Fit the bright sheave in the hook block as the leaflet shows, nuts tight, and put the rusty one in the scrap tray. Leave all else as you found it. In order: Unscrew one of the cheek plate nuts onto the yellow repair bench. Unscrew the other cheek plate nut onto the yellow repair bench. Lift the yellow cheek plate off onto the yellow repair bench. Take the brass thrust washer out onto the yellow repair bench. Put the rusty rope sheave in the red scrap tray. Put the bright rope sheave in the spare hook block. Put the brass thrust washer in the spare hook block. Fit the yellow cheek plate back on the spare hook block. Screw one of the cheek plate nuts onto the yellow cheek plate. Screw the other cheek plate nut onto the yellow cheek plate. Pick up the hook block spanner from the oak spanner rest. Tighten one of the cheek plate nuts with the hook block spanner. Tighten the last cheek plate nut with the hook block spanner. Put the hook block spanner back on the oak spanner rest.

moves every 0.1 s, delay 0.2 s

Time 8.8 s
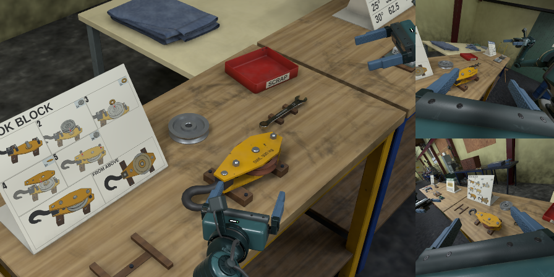C539 R591662527404529497497502600110e677707557 L520683437531507595595493469110e563716359

hold
B505500504
B517501515
B533501529
B546502540
B552503545
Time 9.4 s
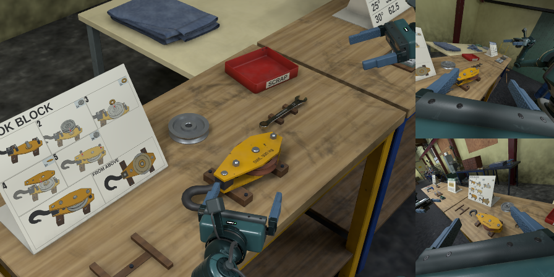C539 R581662528405529492493502600110e665707562 L514683434527507596596493474110e561716359

B549503543
B540502536
B527501524
B511501510
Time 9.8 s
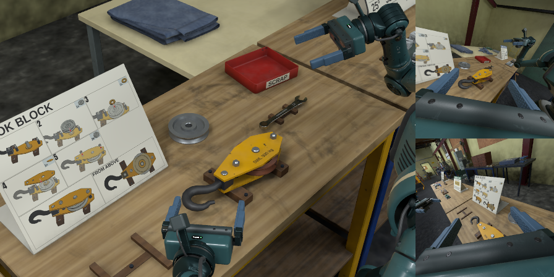C539 R551663529406529480480503598110e631707573 L496683427514507599599493486110e553716359

hold
hold
hold
hold
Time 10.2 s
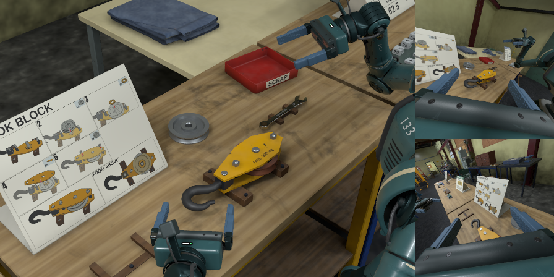C539 R547662528407529478478502598110e626707574 L495683426513507599599493488110e552716358

hold
hold
hold
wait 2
R499501498498500499500
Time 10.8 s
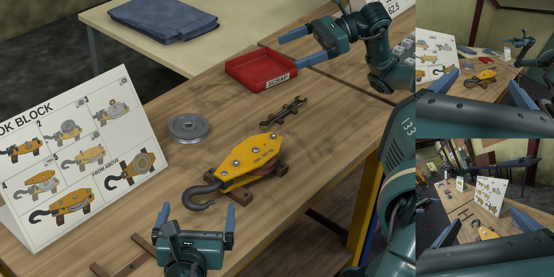C539 R547662528407529478478502598110e626707574 L495683426512507599599493488110e552716358

R497504495496499497500
R495506492494499494500e495494503
R493508490491499491500e494490505
R492511487489499489500e491491503
R491514484487499487500e489490502
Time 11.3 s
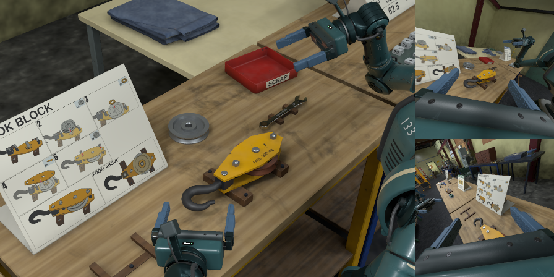C539 R545665525410535474477514596110e624705575 L495683426512507599599493488110e552716358

R491517483486500484500e488487503
R491520482486502481500e486485504
R492522482486504479500e485483503
R493525483486506477500e486481503
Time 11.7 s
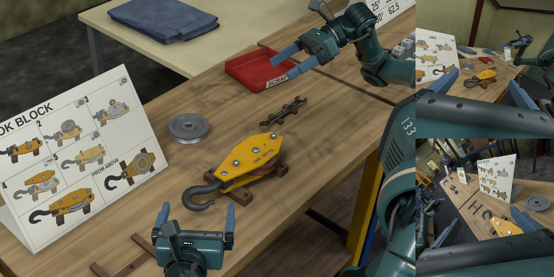C539 R541672517420549465484538591110e618700576 L495683426512507599599493488110e552716358

R494528485486509475500e486479503
R495529488487512474500e486477503
R497530492489515473500e487475503
R498531497491518472500e488473502
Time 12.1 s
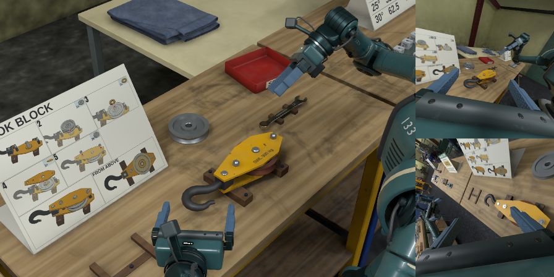C539 R538683511435566462509556582110e612691577 L495683426512507599599493488110e552716358

R500531503494521473500e489473501
R502530508496524474500e491473501
R502528512497527475500e493473501
R503525516499528477500e495474501
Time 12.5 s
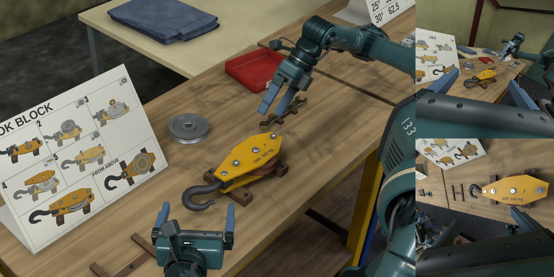C539 R538697510457585469555551566110e607679578 L495683426512507599599493488110e552716358

R504523521501528479500e497475501
R505520523502528482500e497477500
R505516524504528485500e499478499
R505513525504527487500e498480498
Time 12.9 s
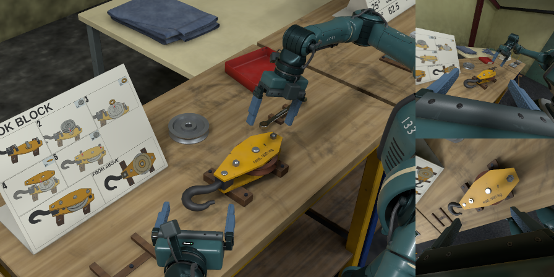C539 R539709519481597484593523529110e605668578 L495683426512507599599493488110e553716358

R505510523504524489500e500482499
R505508522504521491500e501483499
R504505519504518493500e501486499
R503503516503515495500e501490499
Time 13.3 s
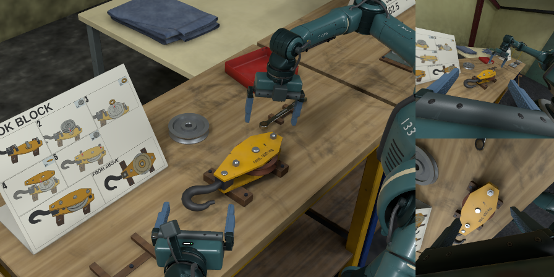C539 R542714529495600495600505493110e605660578 L495683426512507599599493488110e552716358

R502502511503511497500e500493499
R502501507502506498500e501495500
hold
hold
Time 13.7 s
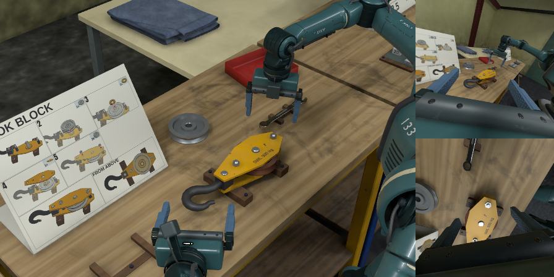C539 R543715535500600500597500476110e605656578 L495683426512507599599493488110e552716358

R500500500500500500460
R500500500500500500460
R500500500500500500460
R500500500500500500461
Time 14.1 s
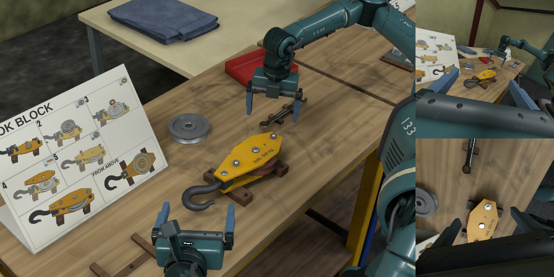C539 R543715535500600500597500476104e605656578 L495683426512507599599493488110e552716358

hold
hold
hold
hold
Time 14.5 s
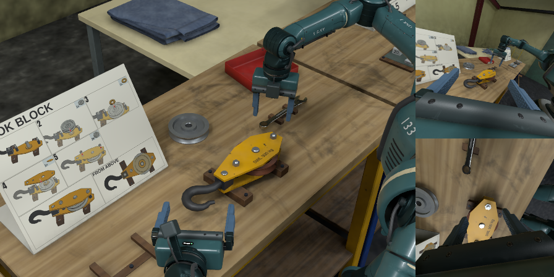C539 R543715535500600500597500476067e605656578 L495683426512507599599493488110e552716358

hold
hold
R501504499500500500472
R501509499
R503516498500499500500
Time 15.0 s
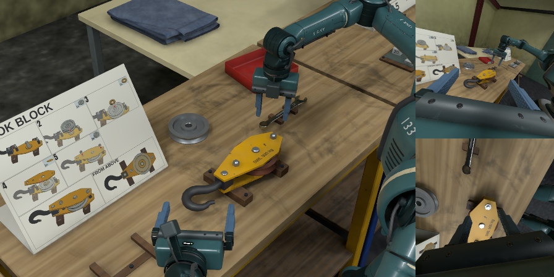C539 R543715535500600500597500476060e605657578 L495683426512507599599493488110e552716358

R504521498
R504523498
R504522498500499500500
R502518499
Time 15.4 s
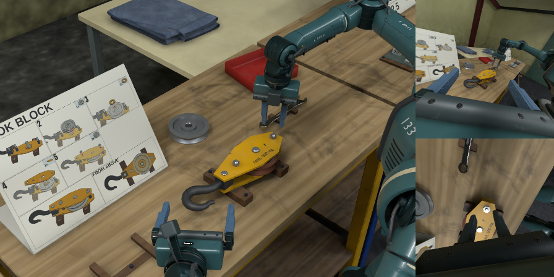C539 R544723534500600500597500476032e605660578 L495683426512507599599493488110e552716358

R501514500
R500509500
R500506500
hold
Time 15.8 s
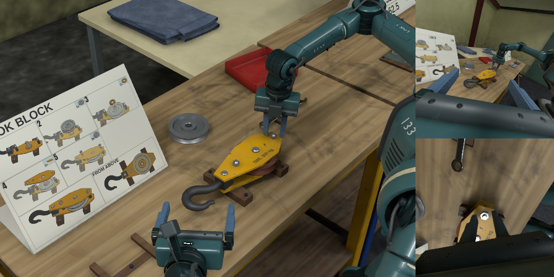C539 R545730533500600500597500477032e605663578 L495683426512507599599493488110e552716358

hold
R500499500501500500468
hold
R500500500500500500500
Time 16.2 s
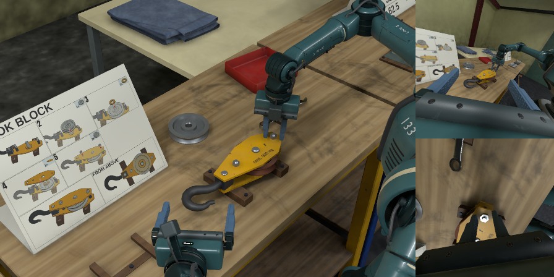C539 R545731533500600500597500477032e605664578 L495683426512507599599493488110e552716358

hold
hold
hold
hold
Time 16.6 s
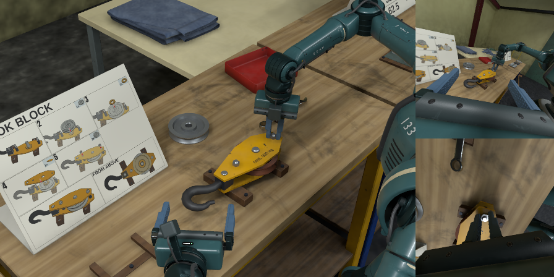C539 R545731533500600500597500477016e605664578 L495683426512507599599493488110e552716358

hold
R500500500500477500500
R500500500500454500500
R501500500500446500500
R501500500501446499500e500497500
R501500500501445499500
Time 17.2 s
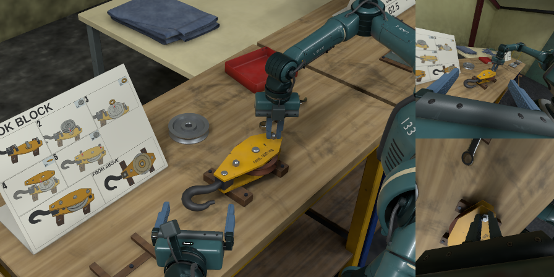C539 R545731533500600500595500532016e605664578 L495683426512507599599493488110e552716358

R501500500501445499500
R501500500501446500500
R501500500501446499500
R501500500501446499500e500498500
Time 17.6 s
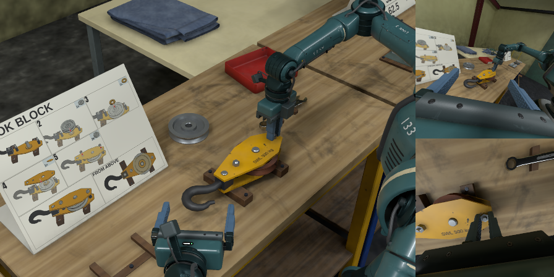C539 R545731533499600500540500591016e605664578 L495683426512507599599493488110e552716358

R501500500501446499500
R501500500501445499500
R501500500501446500500
R501500500501445500500e500499500
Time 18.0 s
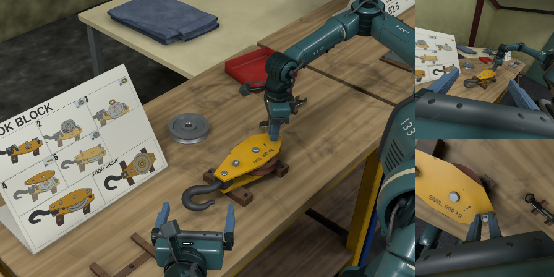C539 R545731533500600500460500592016e605664578 L495683426512507599599493488110e552716358

R501500501501446499500
R501500501501446499500
R501500501501445500500
R501500501501446500500e499497499
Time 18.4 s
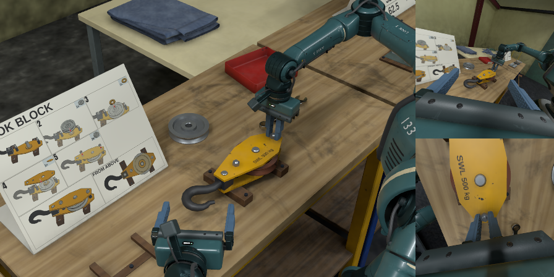C539 R545731533500600500409500541016e605664578 L495683426512507599599493488110e553716358

R500500501502446500500
R500500501502445500500
R500500501501445500500
R500500501501446499500
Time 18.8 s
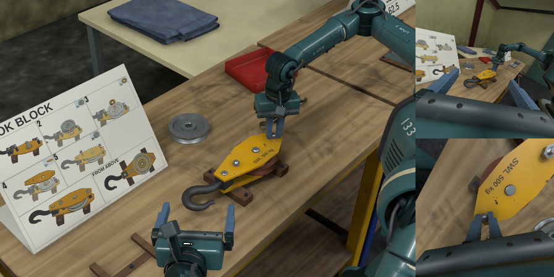C539 R545731533500600500408500461016e605664578 L495683426512507599599493488110e552716358

R500500501501446499500e498499499
R500500501501446500500
R500500501501446500500
R500500500502445500500
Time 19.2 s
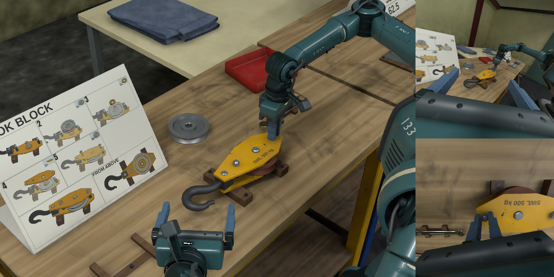C539 R545731533500600499467499406016e605664578 L495683426512507599599493488110e553716358

R500500500502449500500e497497498
R500500500501468500500
hold
hold
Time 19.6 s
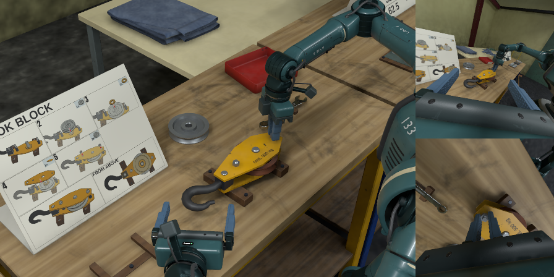C539 R545730533500600499544500410016e605664578 L495683426512507599599493488110e552716358

R500500500501500500500
R500500500501500500512
hold
hold
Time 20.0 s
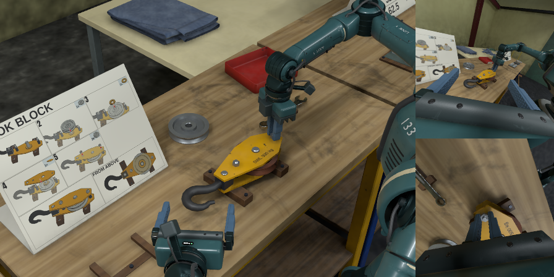C539 R545730533500600500545500411017e605664578 L495683426512507599599493488110e552716358

hold
R500500500500504500500
R500500500500524500500
R500500500499546500500
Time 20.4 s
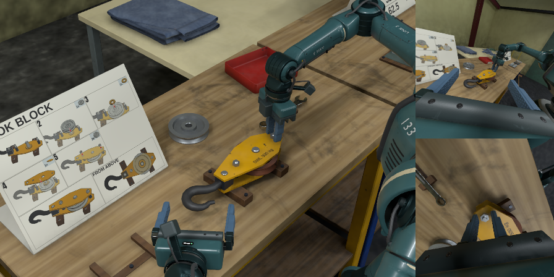C539 R545731533500600500544500410028e605664578 L495683426512507599599493488110e552716358

R500500500499555501500
R500500500500556501500e500499500
R500500500500557500500
R500500500499558500500e500498500
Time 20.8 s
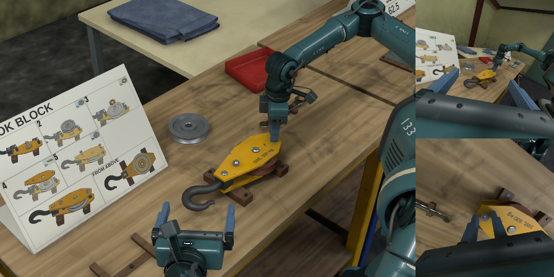C539 R545730533500600500479500402028e605664578 L495683426512507599599493488110e552716358

R500501500499557500500
R500500500499557501500
R500500500500556501500
R500500500500557500500e500497500
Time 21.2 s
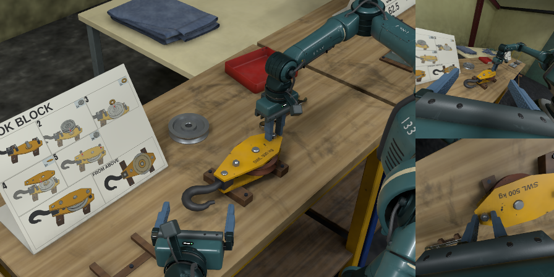C539 R545731533500600500411500454028e605664578 L495683426512507599599493488110e553716358

R500500500499557500500
R500500500499557501500
R500500500500557501500
R500500500500557500500e500498500
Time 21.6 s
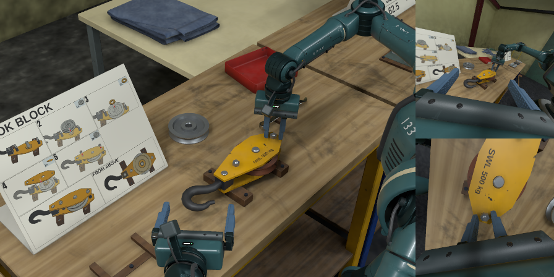C539 R545731533500600500408500538028e605664578 L495683426512507599599493488110e552716358

R500500500499557500500
R499500500499557501500
R500500500500557500500
R500500500500557500500e500496500
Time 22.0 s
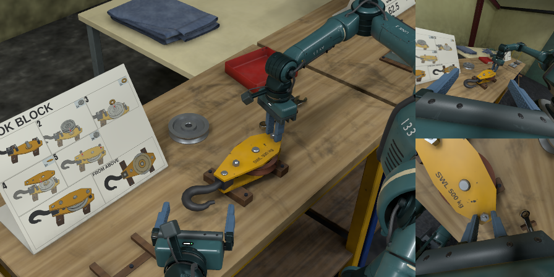C539 R545731533500600500470500595028e605664578 L495683426512507599599493488110e552716358

R500500500500557501500
R500500500499557501500
R500500500499557500500
R500500500499557500500
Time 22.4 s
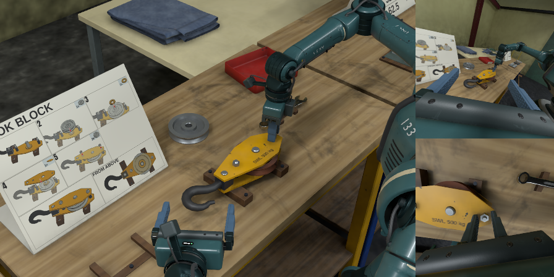C539 R545731533500600501554500584028e605663578 L495683426512507599599493488110e552716358

R500500500500557500500
R500500500500553500472e500497500
R500500500500534500500
hold
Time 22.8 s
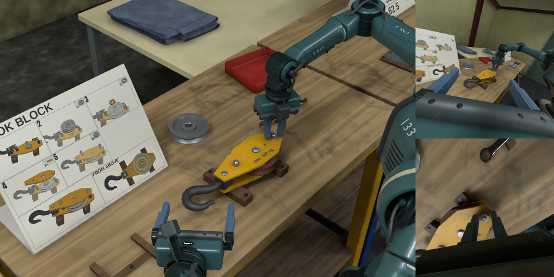C539 R545731534500600500599500514028e605663578 L495683426512507599599493488110e552716358

hold
hold
hold
R500500500500500500500
R500500500500496500500
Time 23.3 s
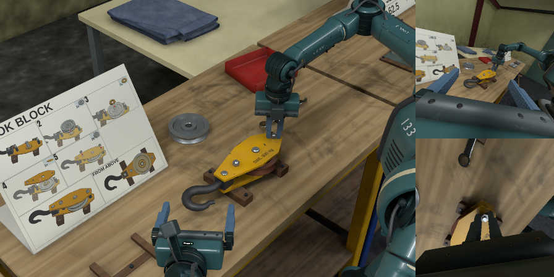C539 R545731534500600500600500495016e605663578 L495683426512507599599493488110e552716358

R500500500500476500500
R500500500500454500500
R500500500500445500500
R500500500501444500500e500498500
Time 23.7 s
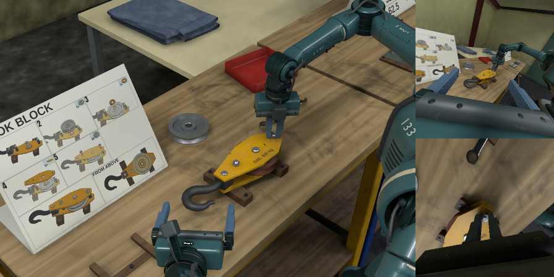C539 R545730534500600500595500531016e605664578 L495683426512507599599493488110e552716358

R500500500501443500500
R500500500501442499500
R501500500501443499500
R501500500501443500500
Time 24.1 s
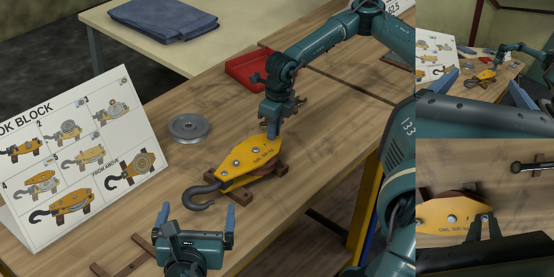C539 R545730533500600500538500592016e605664578 L495683426512507599599493488110e552716358

R501500500501443500500e499497499
R501500500501443500500
R501500500501443500500
R501500501501443500500
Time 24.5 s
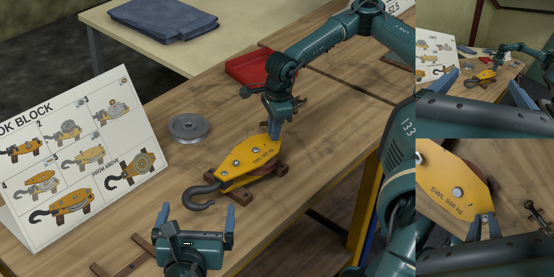C539 R545730533500600499454500589016e605663578 L495683426512507599599493488110e552716358

R501500501502443500500
R500500501502443500500e498498499
R500500501501443500500
R500500501501443500500
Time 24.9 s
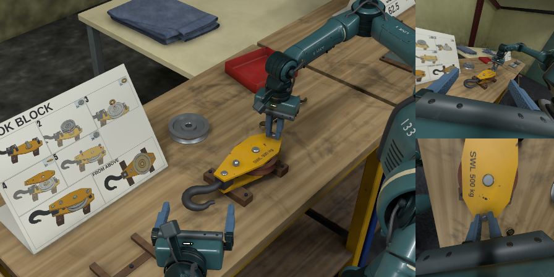C539 R545730533500600500401500511016e605664578 L495683426512507599599493488110e552716358

R500500501502443500500
R500500501502444500500e500498500
R500500501501443500500
R500500501501442499500
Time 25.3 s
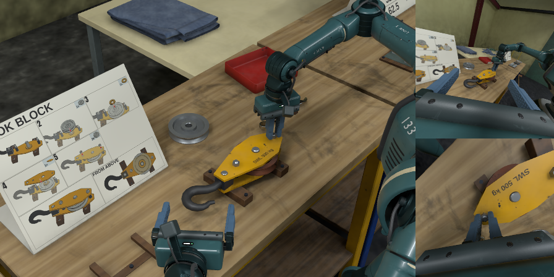C539 R545730533500600500427500431016e605664578 L495683426512507599599493488110e553716358

R500500501501442499500
R500500501501443500500e499497499
R500500500501444500500
R500500500502447500500
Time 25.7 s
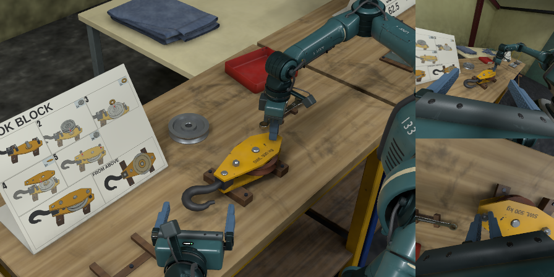C539 R545730533500600499496499400016e605664578 L495683426512507599599493488110e552716358

R500500500501467500500
R500500500501489500500
hold
hold
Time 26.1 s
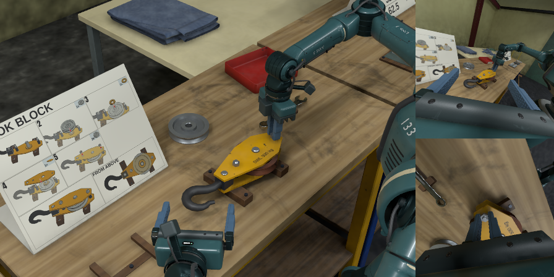C539 R545730533500600500545500411016e605664578 L495683426512507599599493488110e552716358

R500500500501500500512
hold
hold
hold
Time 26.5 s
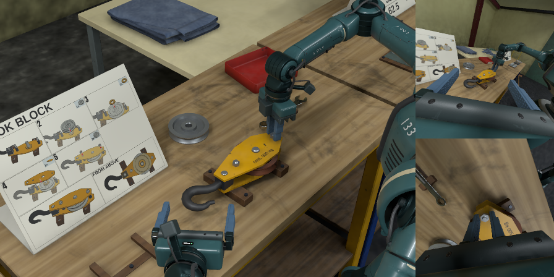C539 R545730533500600501545500411028e605664578 L495683426512507599599493488110e552716358

R500500500500513500500
R500500500499536501500
R499500500499552501500
R500500500499557500500e500497500
